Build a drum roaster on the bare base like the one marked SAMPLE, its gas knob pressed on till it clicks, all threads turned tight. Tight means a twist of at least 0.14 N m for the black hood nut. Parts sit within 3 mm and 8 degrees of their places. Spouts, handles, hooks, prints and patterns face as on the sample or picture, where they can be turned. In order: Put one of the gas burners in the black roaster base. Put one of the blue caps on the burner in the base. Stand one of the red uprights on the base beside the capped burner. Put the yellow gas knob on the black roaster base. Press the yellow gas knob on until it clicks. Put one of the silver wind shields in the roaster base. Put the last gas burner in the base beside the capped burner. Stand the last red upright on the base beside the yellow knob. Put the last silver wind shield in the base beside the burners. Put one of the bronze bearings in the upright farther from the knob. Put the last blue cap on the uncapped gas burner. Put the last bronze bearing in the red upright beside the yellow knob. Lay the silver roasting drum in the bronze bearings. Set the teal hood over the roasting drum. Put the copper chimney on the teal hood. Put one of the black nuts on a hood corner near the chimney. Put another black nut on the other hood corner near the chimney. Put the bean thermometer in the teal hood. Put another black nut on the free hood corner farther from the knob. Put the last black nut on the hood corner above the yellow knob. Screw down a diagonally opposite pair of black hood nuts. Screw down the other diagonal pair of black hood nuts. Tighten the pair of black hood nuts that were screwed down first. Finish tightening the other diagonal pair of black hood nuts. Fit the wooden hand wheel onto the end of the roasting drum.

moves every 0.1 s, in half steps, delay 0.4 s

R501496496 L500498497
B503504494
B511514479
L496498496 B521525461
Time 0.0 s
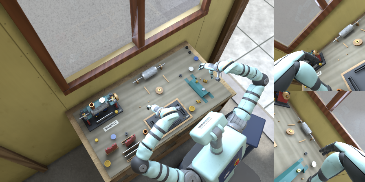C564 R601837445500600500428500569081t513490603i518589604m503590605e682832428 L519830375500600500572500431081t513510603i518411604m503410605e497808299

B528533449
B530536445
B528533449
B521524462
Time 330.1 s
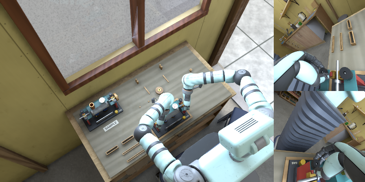C564 R570864399500600500485500401010t506528603i522551604m506551604e638796413 L526864369500600500523500597012t519473604i519446605m504451604e501794333

Rt517524489 L496496500t512484494i499516495m500509496
Lt512489496
Lm499511495
Lt510490496i497514495m498512494
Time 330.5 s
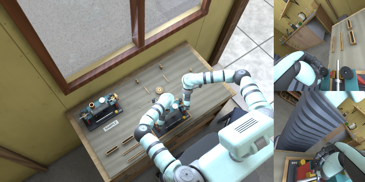C564 R570864399500600500486500401011t507527603i521551605m505550604e638796413 L526864369500600500524500597000t503463600i519447605m505454603e501794334

Rt514522491i497489495m500494497 Lt510491496
R502496497500500500500t503510497i498495498m500497499 Lt509497498i497510496m500508496
R501496498500498500500t493501499i500501500m500499500 L495496504500494500500t508511504i499501499m501498500
R501496498500496500500t493500499i501502500m500501500 L495496504500492500500t507523506i500492500m501489501
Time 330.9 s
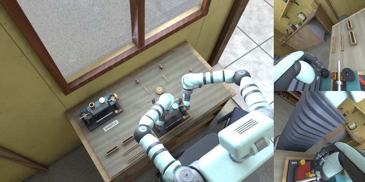C564 R570864399500600500486500401012t509526604i521551605m505549604e638796413 L526863368500600500524500597000t505456598i521450605m506452604e500794333

R501498498500494500500t495500499i501503500 L498498503502492501500t507526506i500490500m500488501
R499490497t497500499i501503500m500502499 L498490503t508530507i500490500
R499478497500496500500t499498500i500505501m500505500 L497480505502496501500t510533507i500495500
R498476499500482500500t502500500i500505501m500507501 L496478507500486500500t511534506m500499500
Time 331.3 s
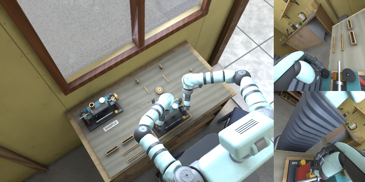C564 R570863399500600500487500401015t513523604i520551604m504550604e638796413 L526863368500600499523501597000t505457597i520450605m505451605e500794333

R498478499500460500500t503499500m501506501 L497482501500472500500t506515502
R494484506500430500500t503500500i499503500m501504501 L494486506502456501500t499497500
R486492515500406500500 L486492515502444501500t496490500i500501500m500501499
R481496521502394501500 L481496521501438498500t496490500
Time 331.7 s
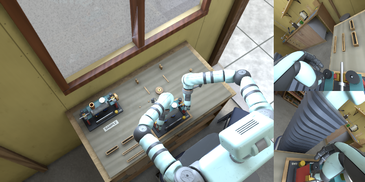C564 R571861399500600500490500400021t509519604i521554604m504552604e637795414 L526861369500600500520500598024t510476603i520440605m505440606e500791334

R481496524503392499500t501500500 L480498523501436498500t498494500
R480496526503392499500m500501500 L480498526500436500500
R482496527503392499500 L482496527502436501500
R486496524503392499500 L486496524502436501500
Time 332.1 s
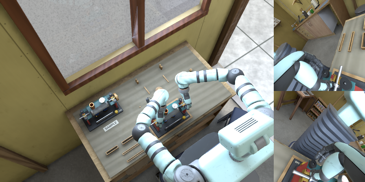C564 R569859402499600499538500408027t511519604i520559605m505558605e625793413 L524859372499600500489500599034t515487605i520440605m505440606e498790333

R488496521503394499500e482498492 L489496519502438501500
R493498512502410501500e496498500 L492496509500448500500e484518479
R498498503502432501500e505498503 L496498502501462498500e484518479
R501506498500462500500 L501508498503478499500
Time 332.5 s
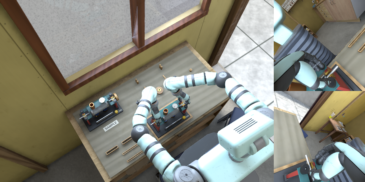C564 R565859408499600499594500465028t512519604i520559605m505559605e610792407 L519859378500600500443500582028t513481605i520441605m505441605e497791332

R501516498500488500500 L503516499
R503520499 L503518499
R503518499 L501516498
R501508498 L502508497
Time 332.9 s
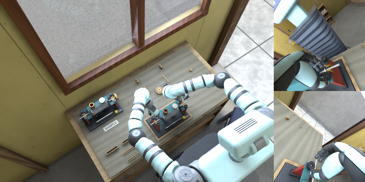C564 R563859411499600500595501531028t512519604i520559605m505560605e609791407 L517859381500600499416500554028t513481605i520441605m505441605e494793328

L502502497
hold
hold
R503498499500496500500i500499500m500499500 L502496501500496500500t500499500i500501500m500501500
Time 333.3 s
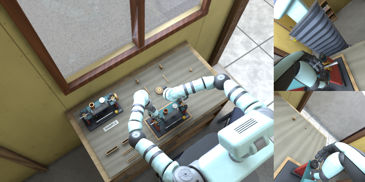C564 R563863411500600500593500537028t512519604i520559605m505560605e609795406 L517863381500600500414500551028t513481605i520441605m505441605e494796327

R503498499501494498500t500506500i500494500m500496500 L501496503500494500500t500495500i500504500m500504500
R503498499501494498500t500509500i500495500 L500496500500494500500
R503496499500494500500i500496500m500496500 L501496498500494500500t500495500i500504500m500504500
R501496498500494500500t500500501i500496500m500495500 L501498498500494500500t500495500m500504500
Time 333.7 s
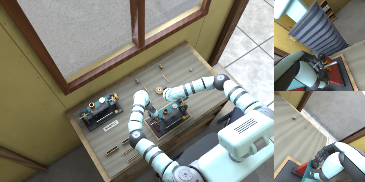C564 R562863411500600500593501536028t512519604i520559605m505560605e609795406 L517863381500600500414500551028t513481605i520441605m505441605e494796327

R501496498502494501500t501497500i500496500 L501498498500494500500t500496500i500499500m500504500
R503498499502498501500i500501500m500495500 L501496498500498500500t500496500i500499500m500504500
R503498499500504500500t501512497i499495498m500497498 L501496498500504500500t500494498i499504499m500502499
R501498498500506500500t502521494i498492497m499494497 L501498498500506500500t501484494i499509498m500506497
